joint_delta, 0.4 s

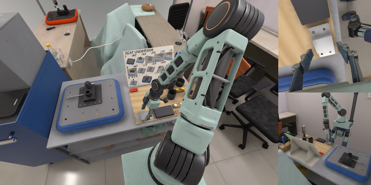R joints 43 45 32 132 -36 15 -73, 362 -11 64, 0 24 -97, -100 0 0, 77. Torso joints 393. Base. Camera -6 118 773, 61 -14 -78, -23 -97 0

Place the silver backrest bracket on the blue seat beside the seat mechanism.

R462539452483480464510500 B500500500
